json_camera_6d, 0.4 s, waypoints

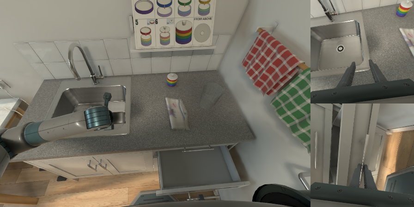R 276 571 834, -7 -30 95, 5 95 30, 12. L -197 82 708, -4 14 99, 100 -7 5, 50. Base. Head -5 52. Camera 1661, 0 -61 -79
{"right": {"position": [0.276, 0.571, 0.834], "rotation": [0.996, -0.067, 0.052, 0.048, 0.953, 0.300], "gripper": 0.012}, "left": {"position": [-0.197, 0.082, 0.708], "rotation": [-0.074, -0.988, 0.135, 0.996, -0.067, 0.053], "gripper": 0.050}, "base": [0.000, 0.000, 0.000], "head": [-0.088, 0.909]}

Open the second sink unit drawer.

{"right": {"position": [0.277, 0.582, 0.825], "rotation": [0.997, -0.063, 0.054, 0.045, 0.955, 0.294], "gripper": 0.000}, "left": {"position": [-0.197, 0.082, 0.708], "rotation": [-0.074, -0.988, 0.135, 0.996, -0.067, 0.053], "gripper": 0.050}, "base": [0.000, 0.000, 0.000], "head": [-0.089, 0.909]}
